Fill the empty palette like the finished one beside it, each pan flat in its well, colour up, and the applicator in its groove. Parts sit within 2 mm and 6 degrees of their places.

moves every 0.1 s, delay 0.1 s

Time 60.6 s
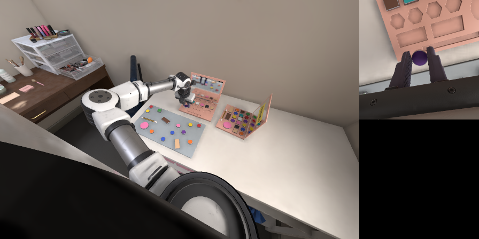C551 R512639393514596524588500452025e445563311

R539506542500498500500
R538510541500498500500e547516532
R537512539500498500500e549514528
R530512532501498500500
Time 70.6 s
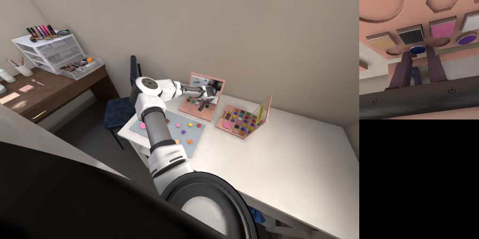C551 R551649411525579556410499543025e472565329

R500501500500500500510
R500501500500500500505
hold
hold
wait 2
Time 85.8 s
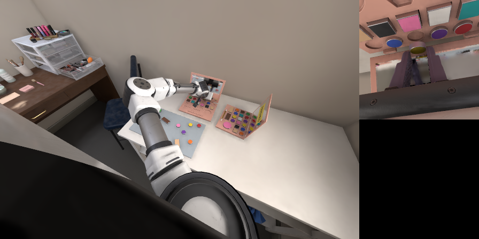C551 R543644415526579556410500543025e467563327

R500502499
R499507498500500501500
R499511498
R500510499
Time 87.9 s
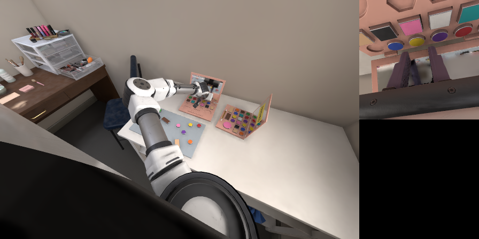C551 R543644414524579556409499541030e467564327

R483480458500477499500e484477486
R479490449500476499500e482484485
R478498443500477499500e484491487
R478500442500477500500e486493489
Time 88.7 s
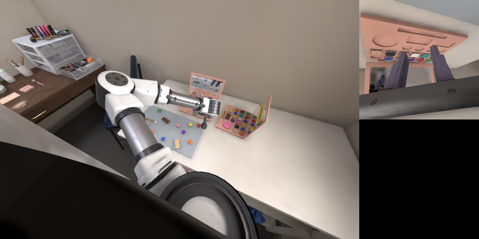C551 R527638373488579560402500480036e456553317

R478507441499477500500e499505501
R478508441499477500500e501507503
R478510440499476500500e501512505
R479512442499477500500e503518507
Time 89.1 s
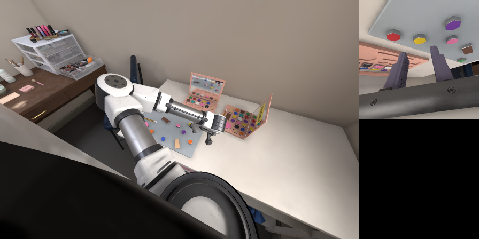C551 R518640349470579554413501450036e455555317

R483512452499481500500e504518507
R488511465499486500500e507509507
R493508480499492501500e507502506
hold
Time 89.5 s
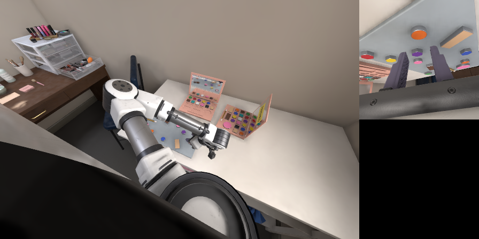C551 R512644332458579545427501431036e456560319

R499501498499499500500
R500501500
hold
hold
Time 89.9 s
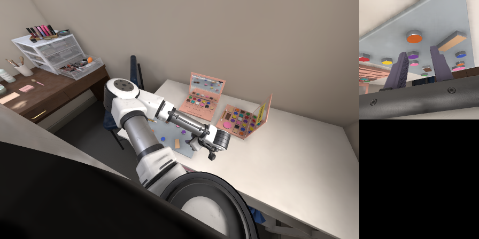C551 R512644331457579544428500430036e457560320

R500506501
R501512502
R501514502
R500511501
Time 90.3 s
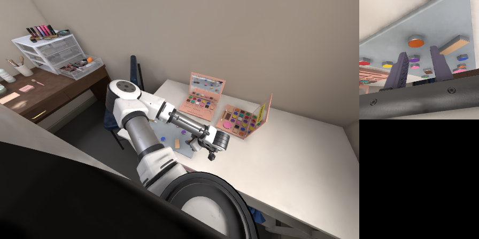C551 R512647332457579544428500430036e457562320

R500506500
hold
hold
R500500500500500500488
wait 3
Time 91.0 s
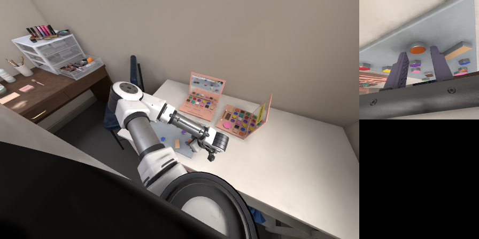C551 R512650332457579544428500430036e458564321

hold
R500500500500500500497
hold
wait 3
R500490500500500500495
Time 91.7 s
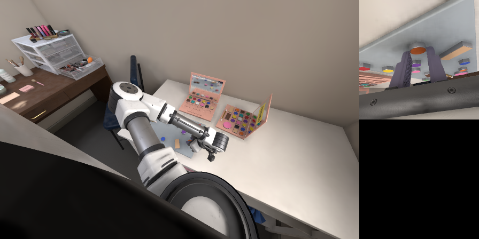C551 R512650332457579544428500430025e458564321

R501481503500502500500
R508473514500510500500
R516473528501518501500
R526481541501523501500
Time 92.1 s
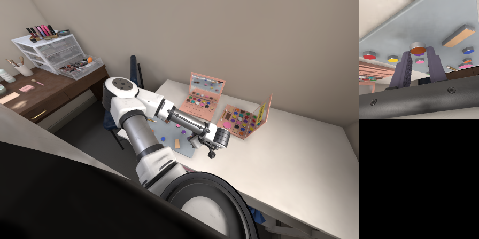C551 R514642335461579547423500437025e457559319

R531491549500524500500
R534497553500524500500
R534499554501523500500e510495505
R534500554501523500500
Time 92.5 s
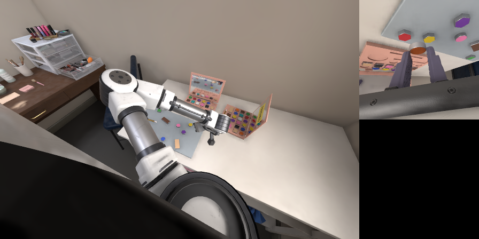C551 R526638355478579557407499464025e458552319

R534502553501523500500
R534504552500524500500
R534505552500524500500
R534505552500523500500
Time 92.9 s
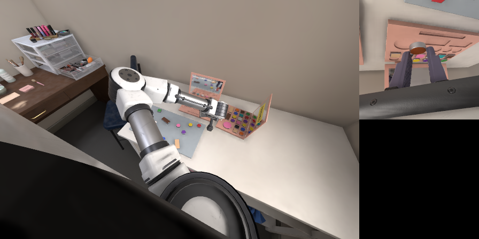C551 R539639376496579561400499495025e463553322

R534507551500523499500
R534510550500523499500
R532512549501523500500
R526513540501519500500
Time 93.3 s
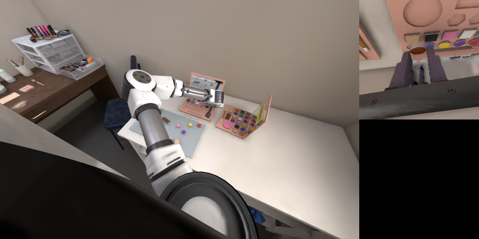C551 R553642397516579559404500527025e469557326

R519512528500514500500
R509508514500507500500
R504503505
hold
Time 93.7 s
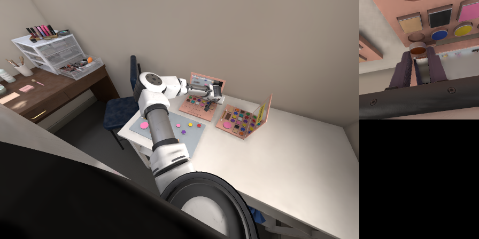C551 R559645407526579556410499543025e476561330

hold
R499505499
R499510499500500501500e502502501
R499511499
R500508500
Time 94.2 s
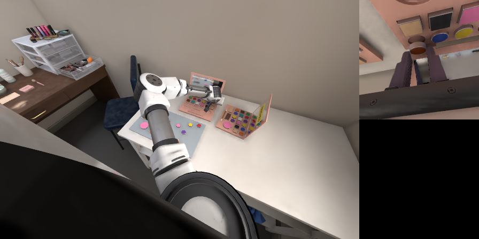C551 R559647407526579556409499543025e476562330

hold
hold
hold
R500500500500500500510
R500500500500500500505
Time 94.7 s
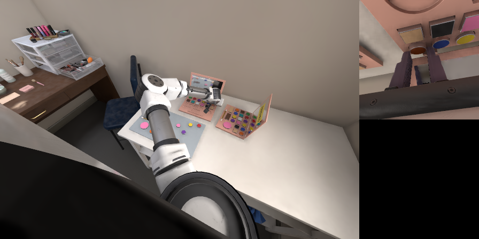C551 R559649407525579556410499543025e477563331

hold
hold
hold
hold
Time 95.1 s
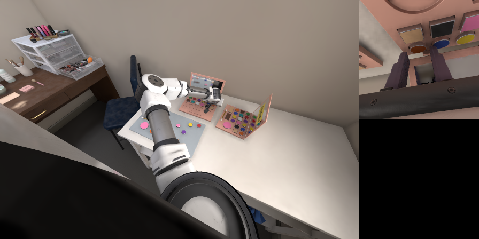C551 R559649407525579556410499543030e477563331

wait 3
R500491500
R498481499499499500505
R487474494496491500500
R474475487493482500500
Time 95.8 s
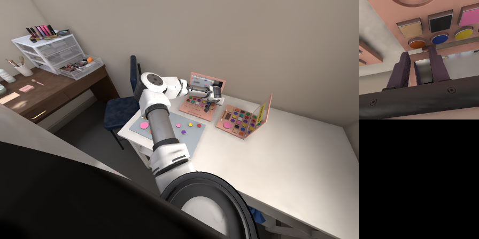C551 R559645407525579556409499542030e476561330

R460483480491476500500e485477488
R452493475490476500500e480479485
R446499473490476500500e475485483
R446500472490476500500e468498482
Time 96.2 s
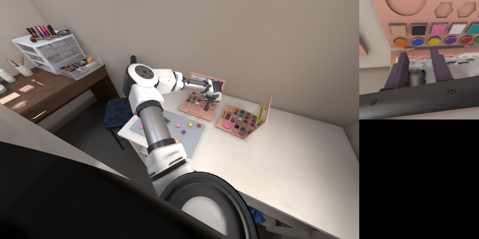C551 R545638400510585552401502515035e470552326

R446501472490476500500e467502481
R446502471490477500500e471497480
R446502471491477501500e474494479
R446502471491476500500e468505477
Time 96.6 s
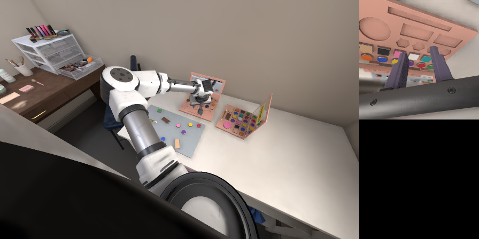C551 R524638388495591541402503482035e458550318

R447503471491476498500e465511474
R447503471492476495500e466506470
R449503471493477494500e469499466
R449503470493477494500e471497464
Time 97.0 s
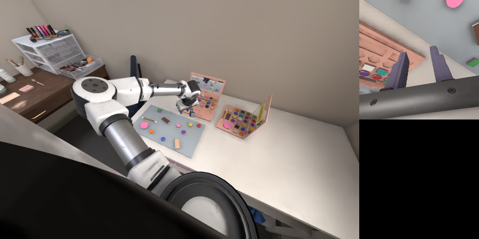C551 R503639376487595527413502451035e445552307

R450505471493477494500e473500464
R450505471493477494500e474500462
R450505471493477493500e476503461
R450505471493477493500e478503460
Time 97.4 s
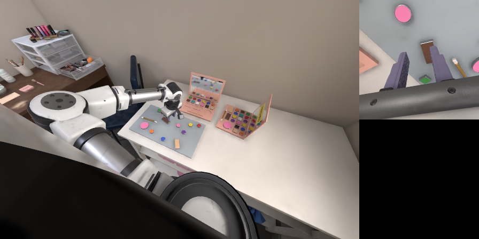C551 R483641364489598514433503426035e434552292

R451507472493477493500e481505462
R454510473494477494500e484506464
R463511478495481495500e487508470
R473510484497487496500e491507478
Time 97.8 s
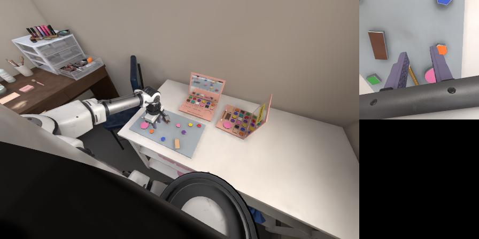C551 R463644352496600503461501408035e425553277

R486506492499493497500
R495502497
hold
hold
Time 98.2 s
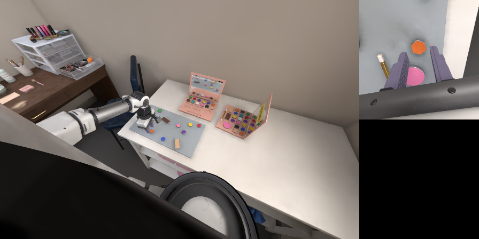C551 R456646347500600500473501404035e423556270

hold
R502506499
R504512499499499500500
R504514499
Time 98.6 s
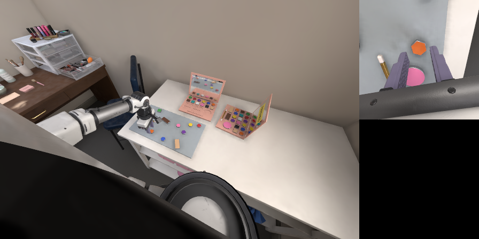C551 R456648347500600500473500404035e423556270

R502512500
hold
hold
R500500500
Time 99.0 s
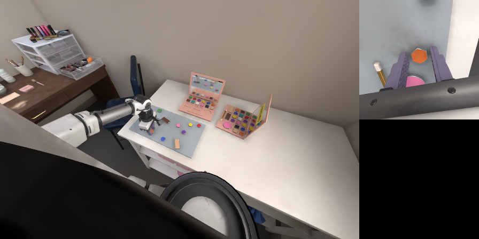C551 R457651347500600499474500404035e423559272

R500500500501500500488
hold
R500500500500500500500
hold
R500500500500500500497
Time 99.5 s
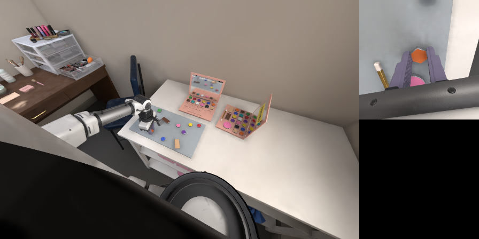C551 R457651347500600500474500404025e423559272

hold
hold
hold
R500491500500500500495
R501481501500499500500e503487499
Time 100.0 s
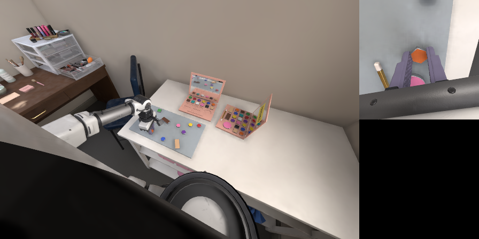C551 R457651347500600500474500404025e423559272

R508473510500493500500
R518473521499487500500
R528481532499483500500e514493535
R534491539500483500500e519498545
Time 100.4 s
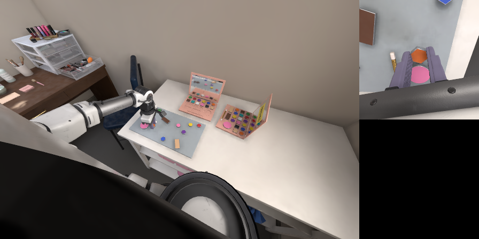C551 R462641353500600500485500401025e425554275

R538498542500483500500e522502548
R538499544500484500500e525505548
R538500544500484500500e528507547
R538501543500484500500e530508544
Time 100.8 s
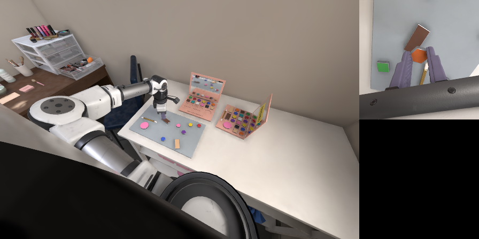C551 R477640370500600499509499400025e433554293

R538503542500483500500e533508542
R538504543500483500500
R538505543501484500500
R537505543501484500500e541514537
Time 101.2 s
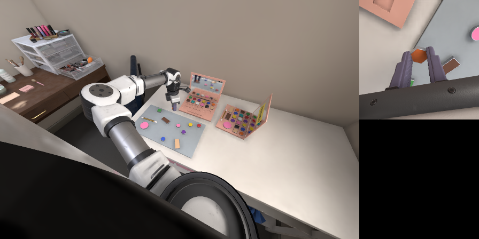C551 R492640388500600499531499405025e447558311

R536508542500484500500e545514535
R535510541500484500500
R529512532500487501500
R520510523501490501500
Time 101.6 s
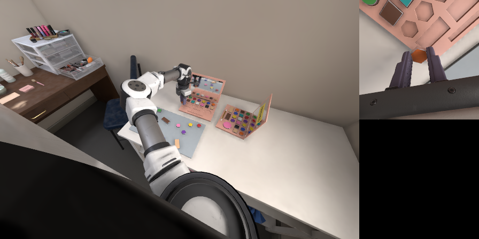C551 R506643404500600499552499414025e465564325

R510506512
hold
hold
R499500500
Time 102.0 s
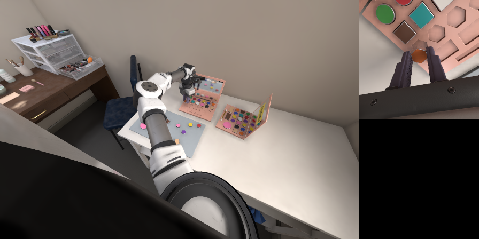C551 R510646409500600500557500418025e473569330

hold
R501503500
R503508500
R503511500500501500500
R502511500
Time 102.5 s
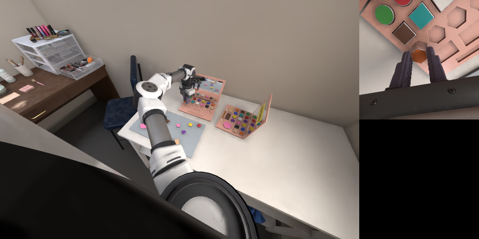C551 R511647409500600500557500418025e473569330

R500507499
R500503499
hold
R500500500
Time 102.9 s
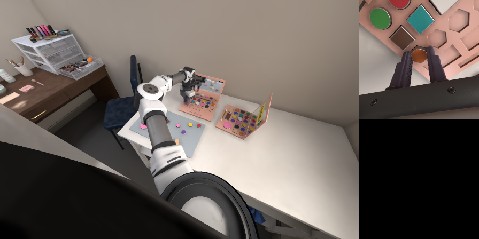C551 R511650409500600500556500417025e473571330

hold
R500500500500500500510
R500500500500500500505
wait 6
R500491500e500491499
R499481498500501499506
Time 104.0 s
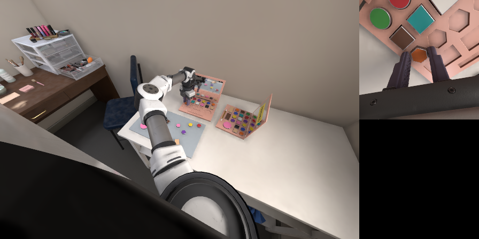C551 R511650409500600500556500417030e473571330

R494472488502508497500
R488473476503514494500
R481480462503518493500e449481468
R478490453502518493500e446487461
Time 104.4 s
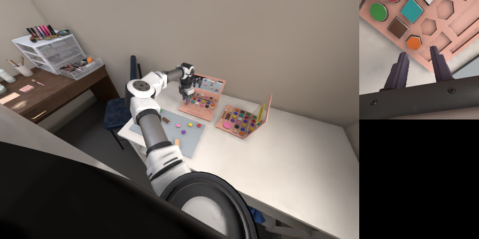C551 R509641404503600502548500412036e465565326

R476497448502518493500e447493457
R476498448502518492500e450498454
R475499448502518492500e455501453
R475500448501518493500e458505450
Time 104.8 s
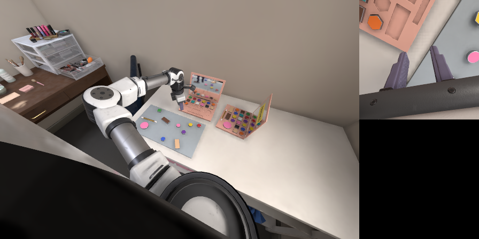C551 R500639384514599503525500403036e444561309

R475503447500518493500e463508450
R475504447500518493500e468510450
R474505447499518493500e471511448
R474506447499518493500e476512449
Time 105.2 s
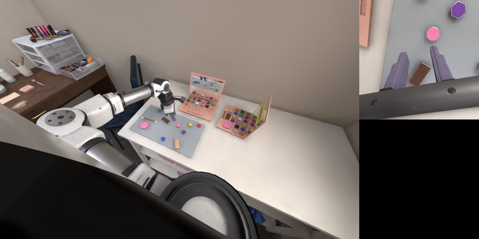C551 R490640363524597500500500400036e429563289

R475508447499518493500e480515450
R476510450499517493500e484515452
R481510459498514494500e489513462
R486510470498510496500e494509474
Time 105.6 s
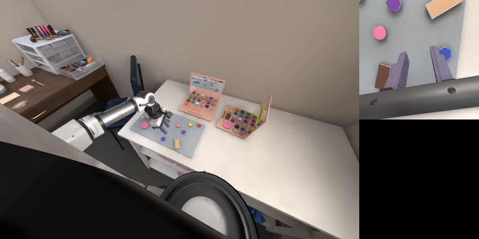C551 R480643342532594492476500403036e420569269

R493507484499506498500
R497503494
hold
hold
